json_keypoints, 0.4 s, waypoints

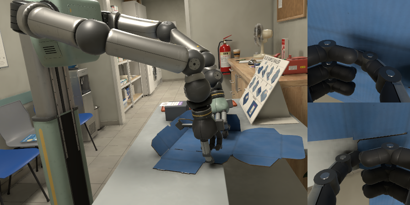R 674 -198 20, 9 14 -99, 6 99 15, 0, tips 0 -3 147, 23 11 108, 0 11 108, -23 11 108. L 689 20 15, 19 -35 -91, 15 93 -33, 0, tips 0 -4 142, 23 -11 108, 0 -11 108, -23 -11 108. Base. Camera 825 -963 393, -38 90 -22, 92 37 -10
{"right": {"points": [662.9, -214.8, 138.7, 673.7, -207.8, 18.9, 674.9, -188.0, 21.8], "thumb": [0.0, -3.2, 146.7], "index": [23.0, 10.9, 108.0], "middle": [0.0, 11.2, 108.1], "ring": [-23.0, 11.2, 108.0]}, "left": {"points": [666.0, 62.9, 125.0, 690.9, 29.6, 12.0, 687.9, 11.0, 18.6], "thumb": [0.0, -4.3, 142.4], "index": [23.0, -11.0, 108.3], "middle": [0.0, -11.1, 108.5], "ring": [-23.0, -10.9, 108.3]}, "base": [0.0, 0.0, 0.000]}

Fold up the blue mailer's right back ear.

{"right": {"points": [663.8, -210.7, 140.5, 674.4, -201.9, 20.9, 675.6, -182.2, 24.1], "thumb": [0.0, 1.1, 144.5], "index": [23.0, 10.8, 108.8], "middle": [0.0, 12.0, 108.6], "ring": [-23.0, 10.7, 108.5]}, "left": {"points": [664.7, 61.9, 117.5, 689.3, 31.4, 3.4, 685.7, 8.2, 11.5], "thumb": [0.0, 11.9, 149.9], "index": [23.0, -10.8, 109.1], "middle": [0.0, -11.6, 108.1], "ring": [-23.0, -10.8, 109.1]}}
